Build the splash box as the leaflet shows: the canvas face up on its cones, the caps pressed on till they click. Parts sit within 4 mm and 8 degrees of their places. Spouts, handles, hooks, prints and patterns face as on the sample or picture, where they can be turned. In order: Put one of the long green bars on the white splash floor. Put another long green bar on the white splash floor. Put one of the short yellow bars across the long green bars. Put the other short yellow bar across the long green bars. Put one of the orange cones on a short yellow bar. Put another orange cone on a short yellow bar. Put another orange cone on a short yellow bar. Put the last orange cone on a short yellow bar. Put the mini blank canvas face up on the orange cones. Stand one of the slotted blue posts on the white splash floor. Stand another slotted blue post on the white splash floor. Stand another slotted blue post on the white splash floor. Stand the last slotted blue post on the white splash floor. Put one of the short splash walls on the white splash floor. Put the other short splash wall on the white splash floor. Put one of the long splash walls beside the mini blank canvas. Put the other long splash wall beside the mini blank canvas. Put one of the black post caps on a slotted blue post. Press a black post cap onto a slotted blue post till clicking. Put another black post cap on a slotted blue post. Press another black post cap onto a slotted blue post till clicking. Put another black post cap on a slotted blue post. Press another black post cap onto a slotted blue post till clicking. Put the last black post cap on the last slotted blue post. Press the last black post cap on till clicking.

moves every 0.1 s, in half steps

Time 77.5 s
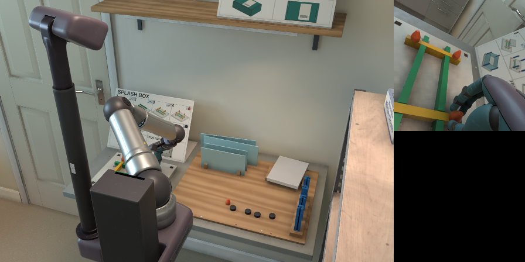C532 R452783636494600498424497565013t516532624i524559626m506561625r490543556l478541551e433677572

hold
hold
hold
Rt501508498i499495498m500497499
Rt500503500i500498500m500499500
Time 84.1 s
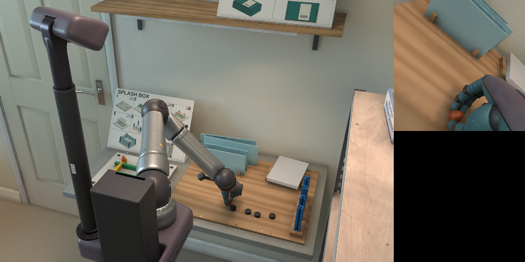C532 R533792584500600500534500594014t515533624i523561625m507562625r491540560l479539554e463685581

Rr500500497l500501498
hold
R498492499
R494480500r499501499l500501499
R475472506501494498500
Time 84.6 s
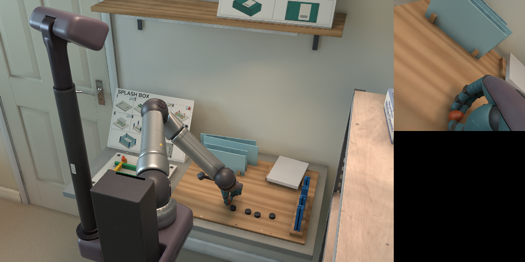C532 R532791584500600500535500594014t515533624i523561625m507562625r490541558l479540552e463684581

R447470513501484498500
R418472521500472500500i500496499r500502499l500501499e433470484
R394474530498456499500e420472480
R381478534498446499500e417476476
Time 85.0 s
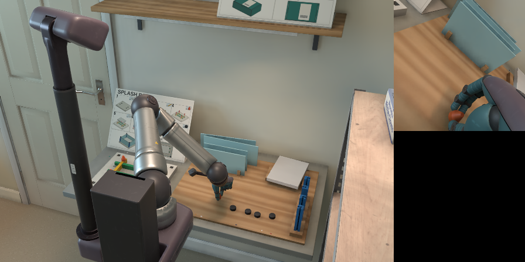C532 R520786588501600500521500598014t515533624i524561625m507562625r490543556l478542551e453679578

R378480532498438499500e424476475
R383482530500436500500e430480475
R387484529501436498500t501508497m499496498
R392486529501436498500
